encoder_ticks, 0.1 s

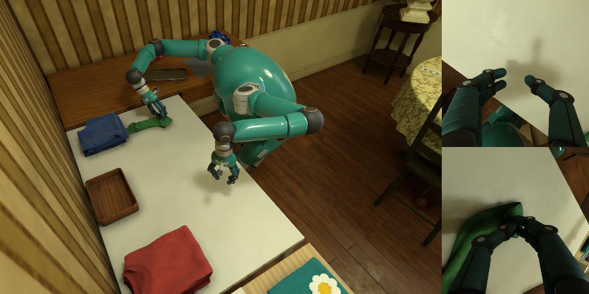R joints 113 54 -73 96 122 -79 -73, 448 -13 43, -39 36 -84, -62 58 54, 0, tips 0 -7 147, 12 5 147, -12 7 148. L joints 117 142 -83 125 -71 90 -22, 285 500 102, 0 -1 -100, 85 -52 1, 30, tips 0 24 146, 12 -23 146, -12 -23 147. Torso joints 316. Base. Camera 493 1160 958, -20 -68 -71, -96 29 -1
3338,2659,1222,3136,3435,1146,1222,0,0,-7,147,12,5,147,-12,7,148,3383,3663,1105,3467,1244,3074,1800,30,0,24,146,12,-23,146,-12,-23,147,316,0,0,2048

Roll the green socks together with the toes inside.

3339,2651,1223,3146,3437,1152,1239,0,0,26,125,12,-20,133,-12,-21,133,3383,3663,1105,3467,1244,3074,1800,30,0,24,145,12,-23,146,-12,-23,147,316,0,0,2048
